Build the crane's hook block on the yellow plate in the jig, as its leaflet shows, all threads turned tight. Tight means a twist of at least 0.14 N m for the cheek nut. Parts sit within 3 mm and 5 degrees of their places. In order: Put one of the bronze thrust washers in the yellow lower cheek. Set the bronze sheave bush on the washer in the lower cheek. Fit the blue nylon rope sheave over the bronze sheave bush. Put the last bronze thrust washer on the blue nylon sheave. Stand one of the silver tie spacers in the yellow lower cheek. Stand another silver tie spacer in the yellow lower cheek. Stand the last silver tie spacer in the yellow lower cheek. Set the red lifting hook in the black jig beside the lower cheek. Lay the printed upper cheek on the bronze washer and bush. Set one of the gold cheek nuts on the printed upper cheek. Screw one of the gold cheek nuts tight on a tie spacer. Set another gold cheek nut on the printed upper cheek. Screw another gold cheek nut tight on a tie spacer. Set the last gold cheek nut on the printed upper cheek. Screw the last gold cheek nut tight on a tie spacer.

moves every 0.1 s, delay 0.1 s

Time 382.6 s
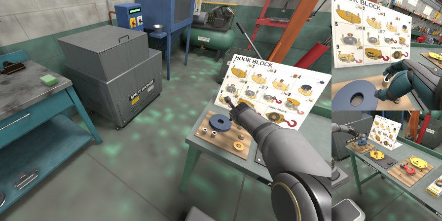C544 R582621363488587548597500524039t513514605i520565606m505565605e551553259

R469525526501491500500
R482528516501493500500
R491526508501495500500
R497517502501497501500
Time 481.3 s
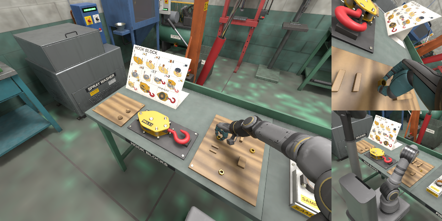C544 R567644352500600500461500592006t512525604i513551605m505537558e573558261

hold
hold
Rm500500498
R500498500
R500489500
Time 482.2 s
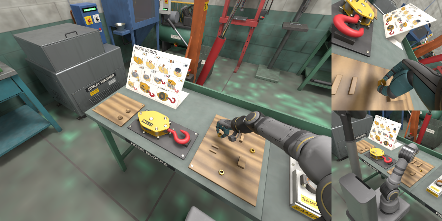C544 R567634352500600500461500592007t513525604i513551605m505538553e570556258

R501467500
R501479500
hold
hold
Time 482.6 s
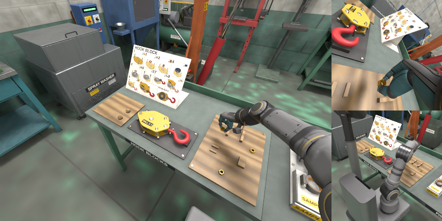C544 R567626352500600500461500592007t513525604i513551605m505538553e568554255

hold
hold
B499502500
B498510500
B495521500
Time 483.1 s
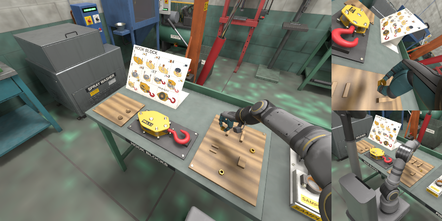C544 R567626352500600500461500592007t513525604i513551605m505538553e567554256

B493532500
B490542501
B488551501
B486558501
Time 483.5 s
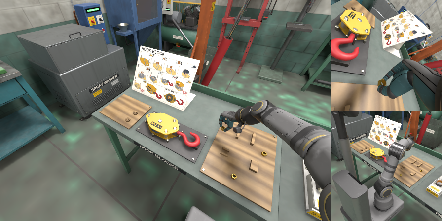C544 R567626352500600500461500592007t513525604i513551605m505538553e567554255

B486563500
B485566500
B484567501
B484567501
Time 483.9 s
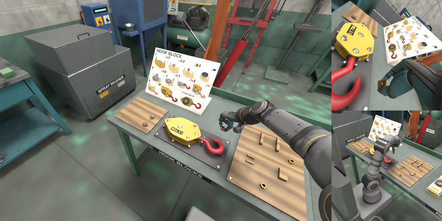C544 R567626351500600500461500592007t513525604i513551605m505538553e568554255

B485565501
B486560500
R501500500 B487554500
B489546500
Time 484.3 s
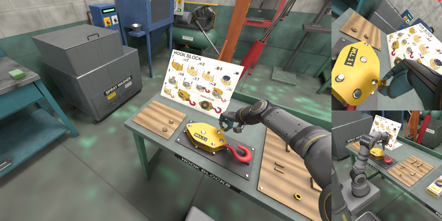C544 R567625351500600500461501592007t513525604i513551605m505538553e568554255

B491537501
B494527501
B497516500
hold
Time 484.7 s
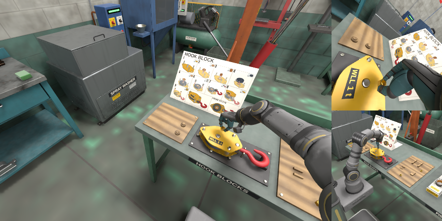C544 R567625351500600500461500592007t513525604i513551605m505538553e569554255

hold
hold
hold
hold
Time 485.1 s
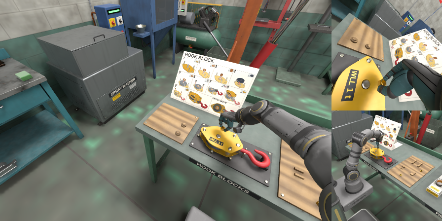C544 R567626352500600500461500592007t513525604i513551605m505538553e568554255

hold
R502498490500499500500
R504495480500498500500
R506492465500497500500
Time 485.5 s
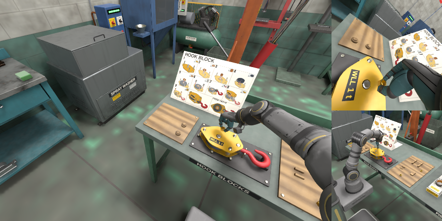C544 R567625349500600500460500592007t513525604i513551605m505538553e567553253

R508491455500496500500
R509494450500495500500
R508500452500494501500
R506508465500495501500
